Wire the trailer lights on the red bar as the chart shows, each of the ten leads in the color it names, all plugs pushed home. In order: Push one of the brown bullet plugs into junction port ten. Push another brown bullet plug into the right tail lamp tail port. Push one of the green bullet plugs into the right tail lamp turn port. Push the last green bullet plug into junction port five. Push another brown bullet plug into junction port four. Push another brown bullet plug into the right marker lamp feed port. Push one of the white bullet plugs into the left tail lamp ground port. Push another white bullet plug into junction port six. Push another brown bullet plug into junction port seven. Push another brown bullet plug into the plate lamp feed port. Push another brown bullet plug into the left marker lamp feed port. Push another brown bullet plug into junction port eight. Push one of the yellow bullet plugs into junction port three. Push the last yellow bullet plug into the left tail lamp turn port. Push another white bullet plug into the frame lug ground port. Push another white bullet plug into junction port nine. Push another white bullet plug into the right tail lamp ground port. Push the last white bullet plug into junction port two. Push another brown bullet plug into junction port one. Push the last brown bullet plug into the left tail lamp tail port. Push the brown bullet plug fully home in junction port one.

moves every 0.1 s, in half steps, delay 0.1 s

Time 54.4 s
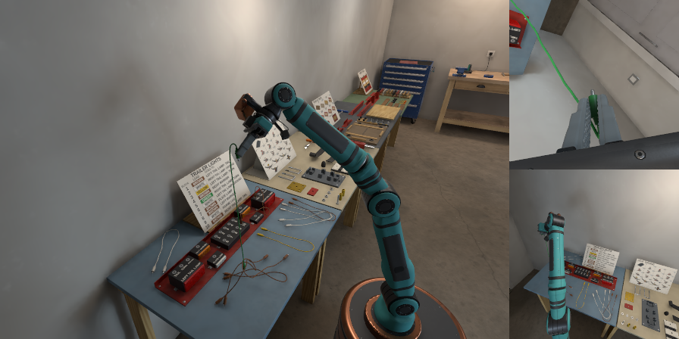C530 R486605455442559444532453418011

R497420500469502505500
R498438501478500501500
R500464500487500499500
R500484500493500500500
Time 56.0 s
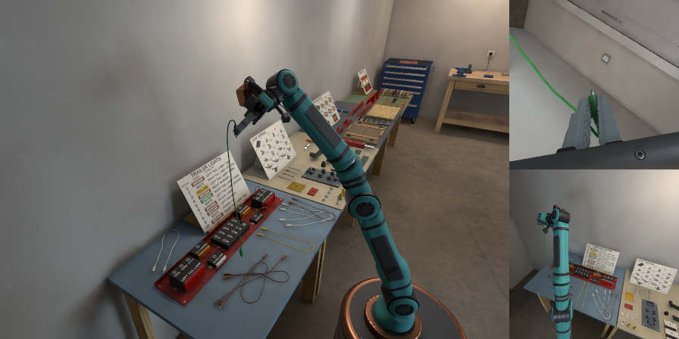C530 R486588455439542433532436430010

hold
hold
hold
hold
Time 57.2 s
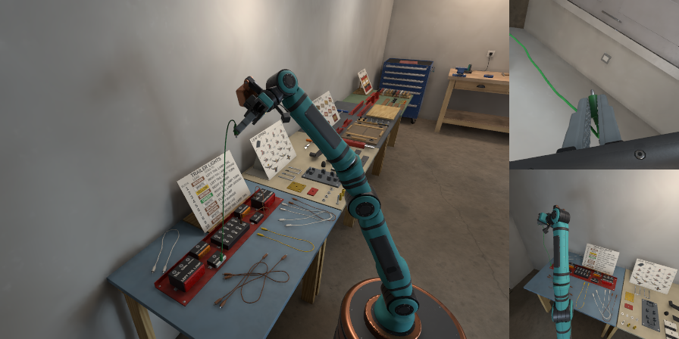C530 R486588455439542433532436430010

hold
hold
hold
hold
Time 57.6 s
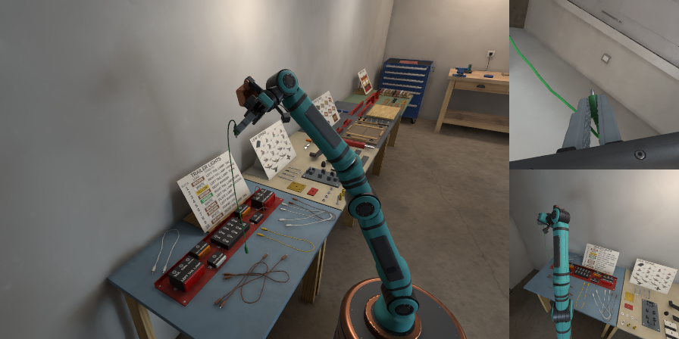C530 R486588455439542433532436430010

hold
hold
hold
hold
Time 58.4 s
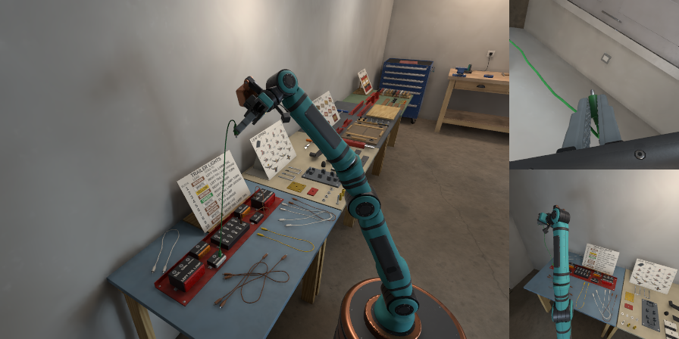C530 R486588455439542433532436430010

hold
hold
hold
hold
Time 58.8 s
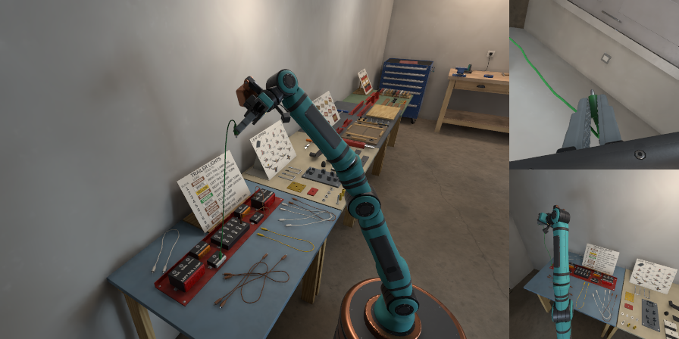C530 R486588455439542433532436430010

hold
hold
hold
hold
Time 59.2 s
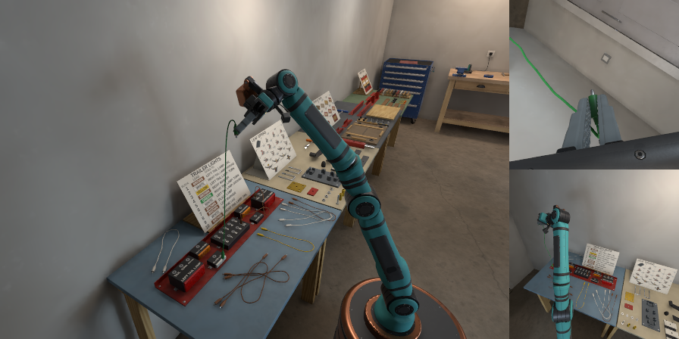C530 R486588455439542433532436430010

hold
hold
hold
hold
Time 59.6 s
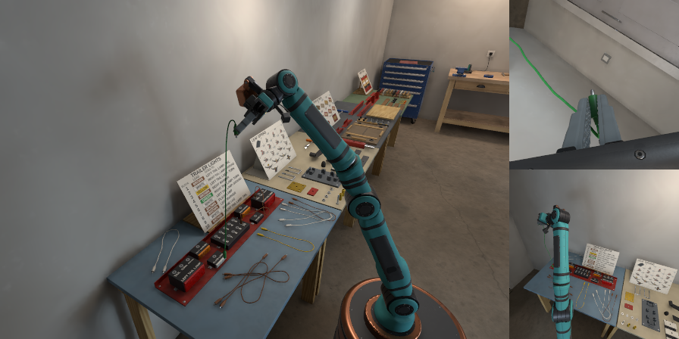C530 R486588455439542433532436430010

hold
hold
hold
hold
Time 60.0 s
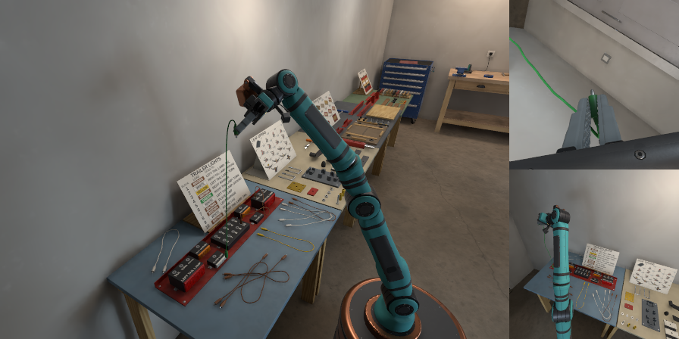C530 R486588455439542433532436430010

hold
hold
hold
hold
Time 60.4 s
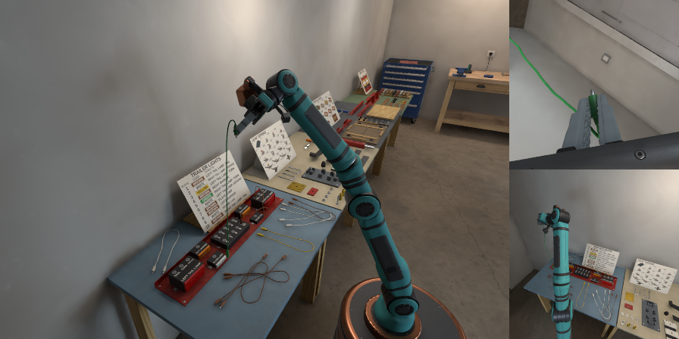C530 R486588455439542433532436430010

hold
hold
hold
hold
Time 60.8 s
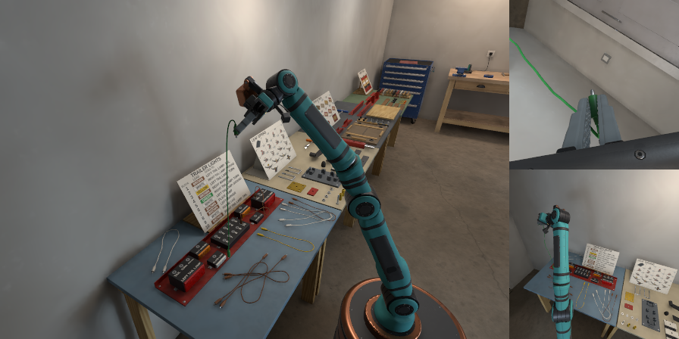C530 R486588455439542433532436430010

hold
hold
hold
hold
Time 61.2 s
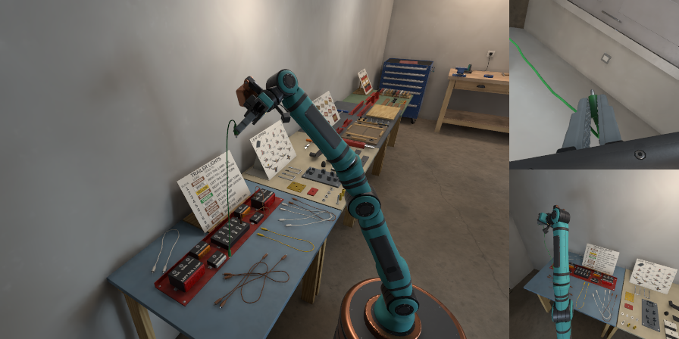C530 R486588455439542433532436430010

hold
hold
hold
hold
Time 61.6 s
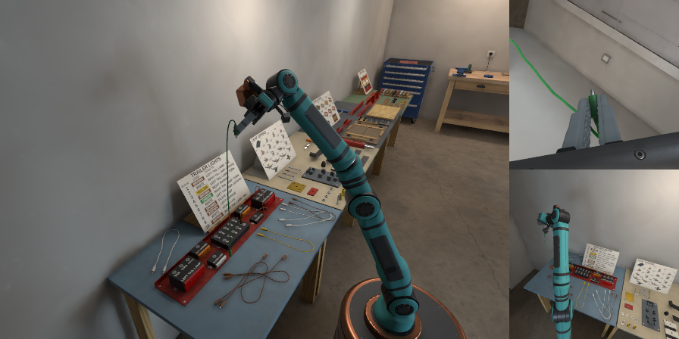C530 R486588455439542433532436430010

hold
hold
hold
hold
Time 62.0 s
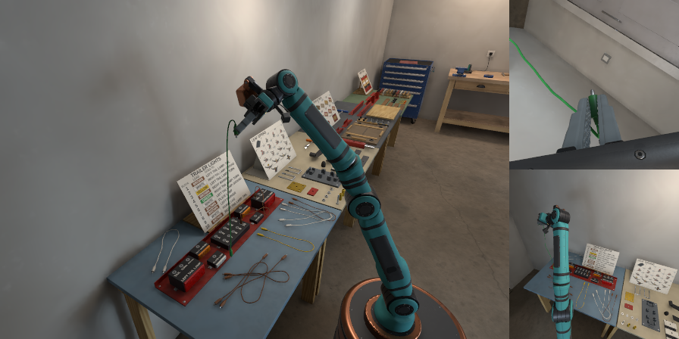C530 R486588455439542433532436430010

hold
hold
hold
hold
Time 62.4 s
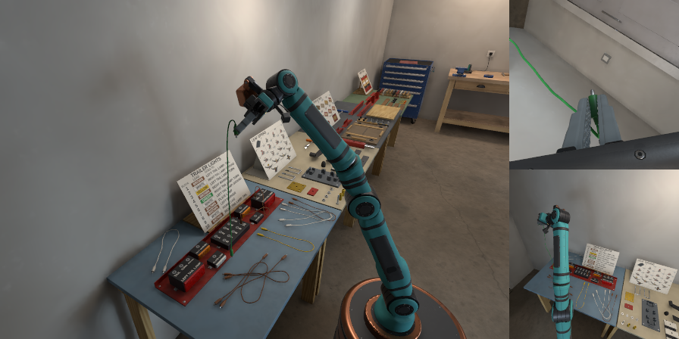C530 R486588455439542433532436430010

hold
hold
hold
hold
hold
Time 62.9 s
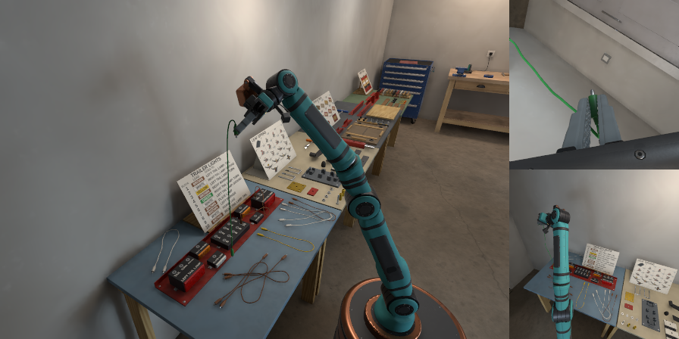C530 R486588455439542433532436430010

hold
hold
hold
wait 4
R508500512
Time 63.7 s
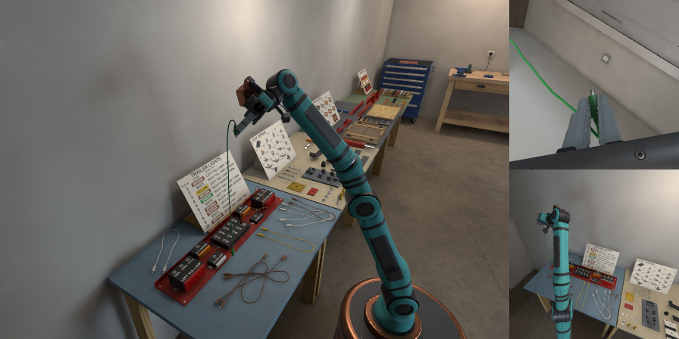C530 R486588455439542433532436430010

R512504528
R515508543
R518516551
R515526553
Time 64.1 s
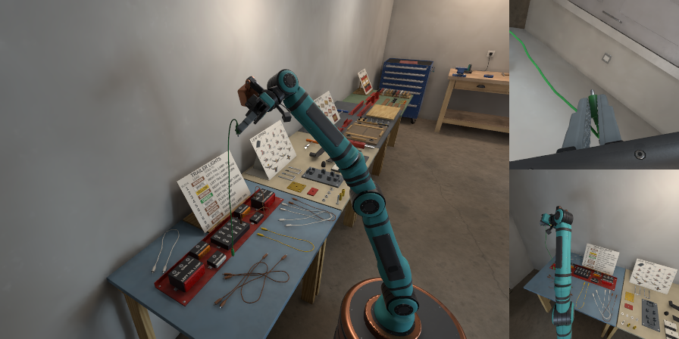C530 R487589460439542433532436431010

R515534553
R516544555
R516554552
R517564554
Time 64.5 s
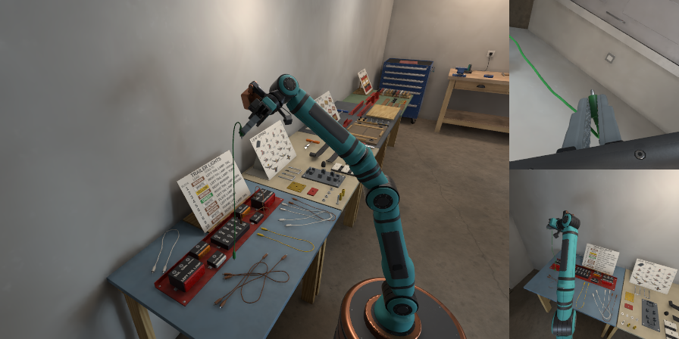C530 R489596470439542433532435431010

R516572552
R516582555
R516588552
R516584547
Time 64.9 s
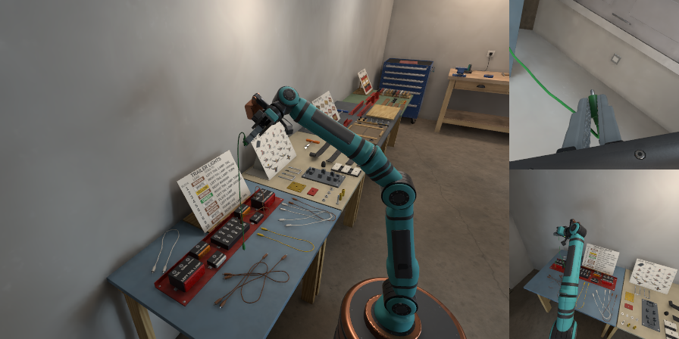C530 R491610480439541433532435431010

R515576546
R511572558503502498500
R509572574506504498500
R511580592508508497500
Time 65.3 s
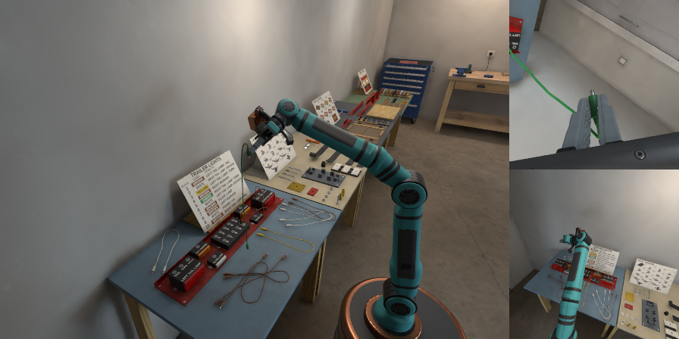C530 R493624490439542433532436430010

R512588604511512495500
R514592611515516494500
R513594613518518494500
R511594614519522492500
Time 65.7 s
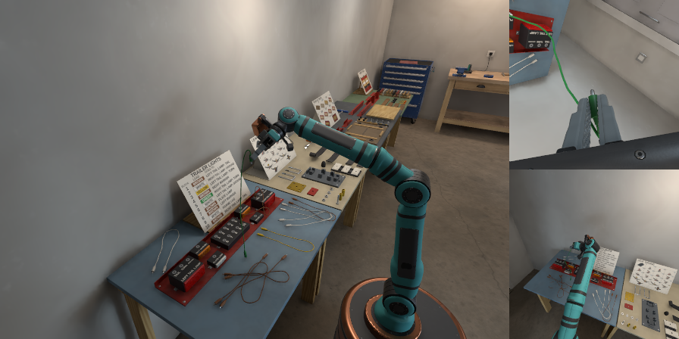C530 R495640509435548441525440424010

R512596613519524492500
R515594614522524491500
R517594613523526492500
R523592614524526492500
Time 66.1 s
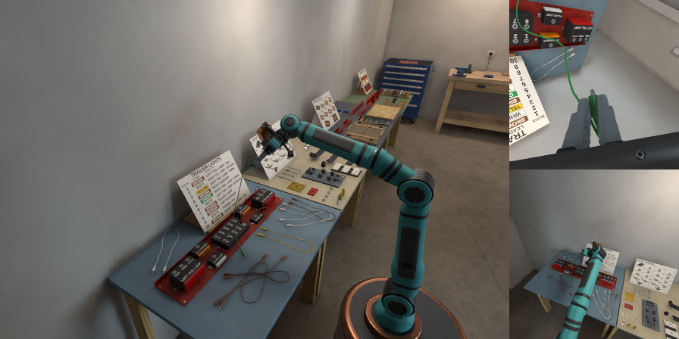C530 R497658529430557456511448415010

R526592611525528492500
R532592613524528491500
R534592613526528491500
R538592611524528491500
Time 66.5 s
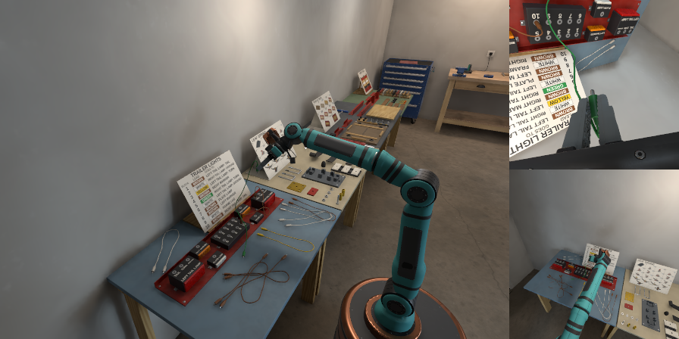C530 R501675550428565476495460409010

R541590612524530492500
R543590609526530492500
R544590610524528492500
R542590611523528492500
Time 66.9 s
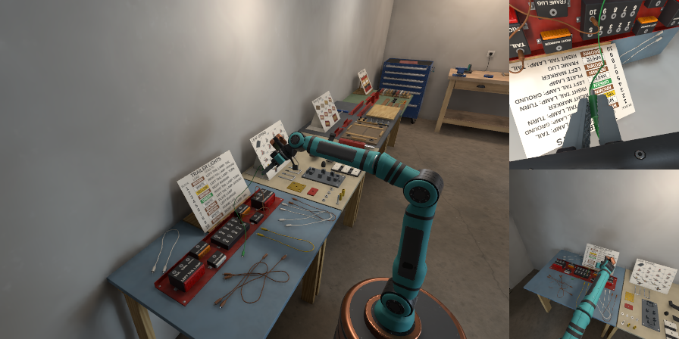C530 R508691570428570498477474406010

R541592610522528493500
R538598603523526494500
R534604593523524494500
R517618570520522494500
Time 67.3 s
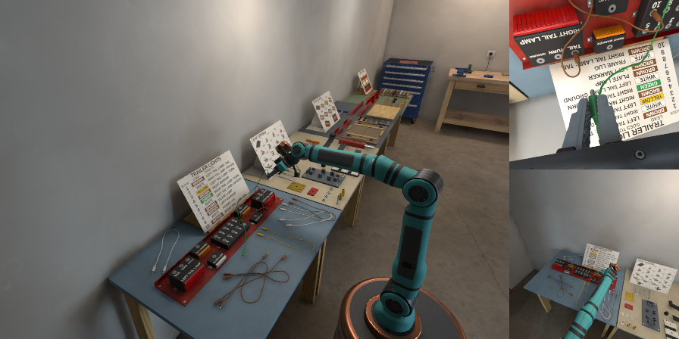C530 R515709589433572518462487408010

R494624548518520495500
R469620533516518496500
R454604530512514498500
R447578530508510498500
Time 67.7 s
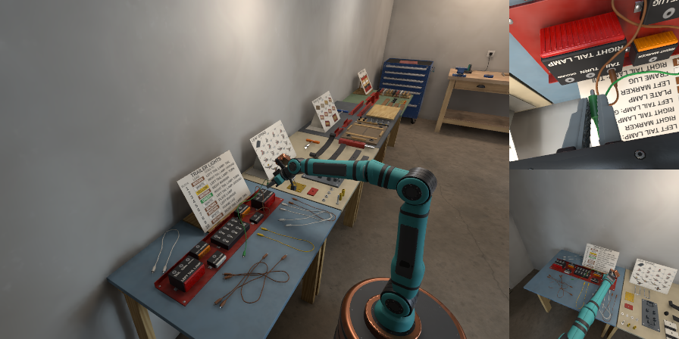C530 R513731598438571533451497413010

R448552532506506499500
R456526527
R464510521
R479500513
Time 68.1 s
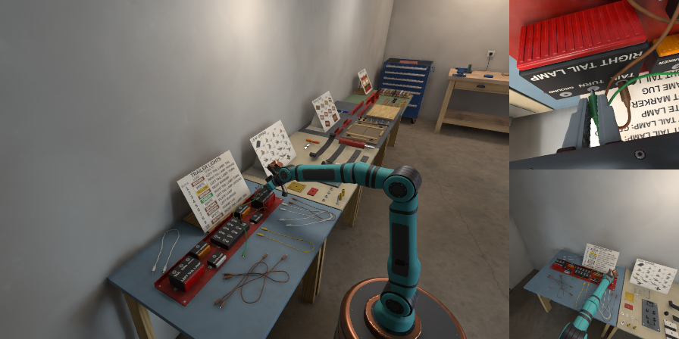C530 R504740604440570537448501415010

hold
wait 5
R501496498
R501494498
hold
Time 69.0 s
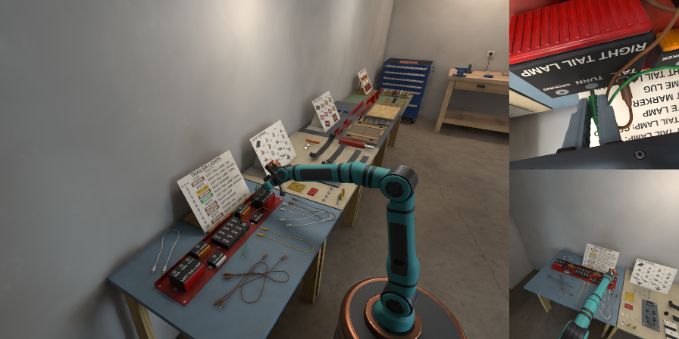C530 R502741605439570537448501415010

hold
hold
R502500499
R502502499
R502506499
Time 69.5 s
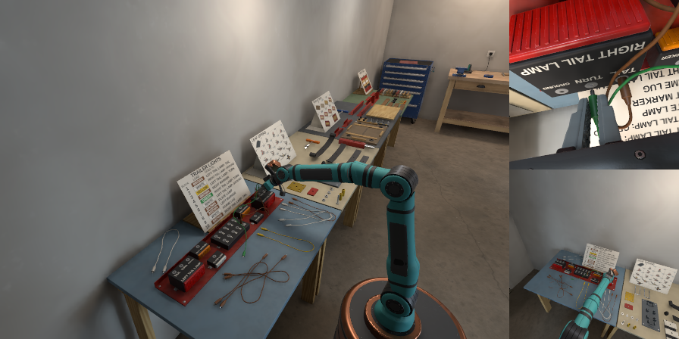C530 R502740605439570537448501415010

R501508498
R503510497
R503512497
R504516499
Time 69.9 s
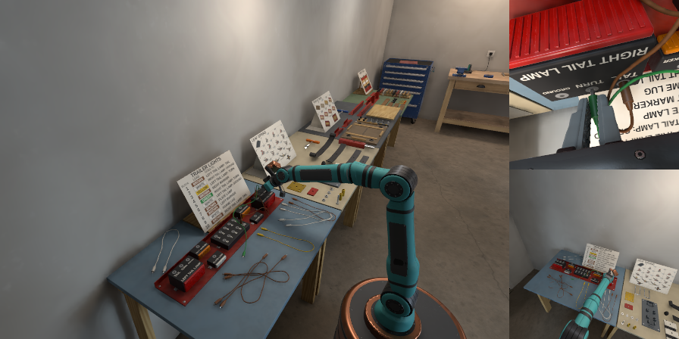C530 R502742605439570538448501415010

R504520499
R504522499
R504520499
R504518499
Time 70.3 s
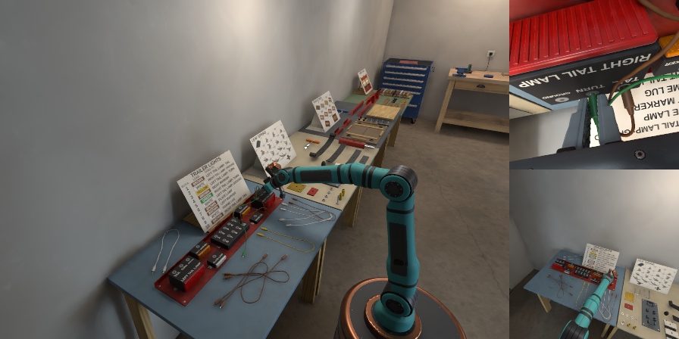C530 R502743605438569538448501415010

R503510497
R503504497
R503496497
hold
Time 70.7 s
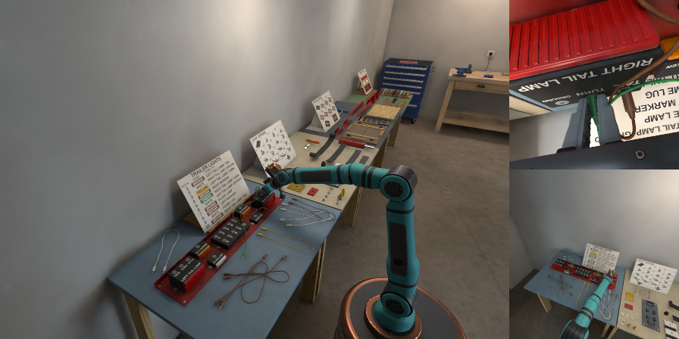C530 R502744605438569538448501415010

hold
hold
R504494499500500500510
hold
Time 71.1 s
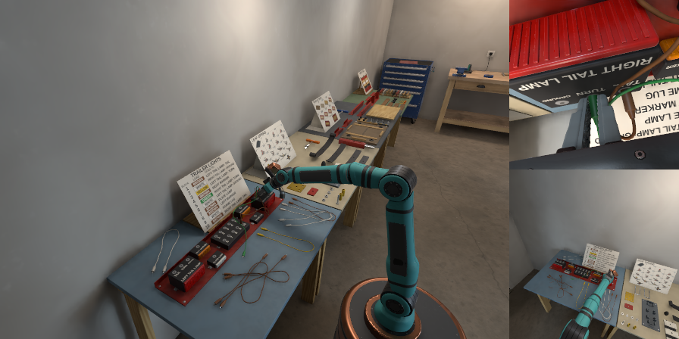C530 R502744605439570537448501415010

hold
R501498498
R506488494
R517470488
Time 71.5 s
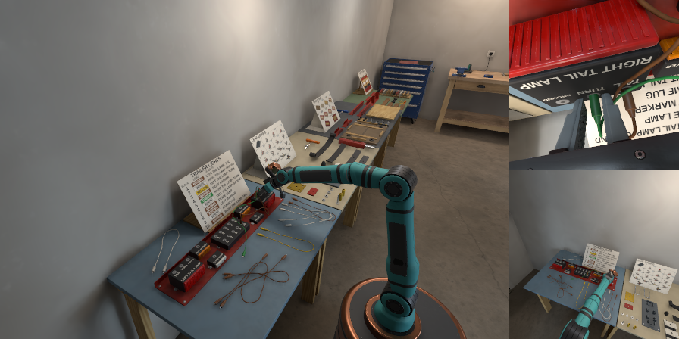C530 R502744605439570537448501415020

R531446478496500499500
R544426466489502497500
R545420447474508489500
R537422427457514479500
